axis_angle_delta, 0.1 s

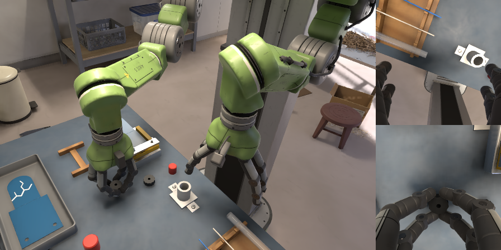R 490 -9 855, 1 0 -100, -99 15 -1, 4, tips 18 -11 146, 18 9 146, -18 7 146, -18 -7 147. L 360 199 943, 0 0 -100, 23 -97 0, 126, tips 18 74 147, 18 -74 147, -18 -74 147, -18 74 147. Base. Camera 705 375 1377, -60 -50 -62, -67 74 5

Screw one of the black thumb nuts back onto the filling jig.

right position: -0.4 -0.2 3.8; rotation: 0.00 0.01 1.00 5.5; gripper: 0.0; thumb: 0.0 0.8 -0.4; index: 0.0 -1.3 -0.6; middle: 0.0 -1.3 -0.7; ring: 0.0 1.4 -0.7
left position: 0.0 0.0 0.0
base: 0.0 0.0 0.0
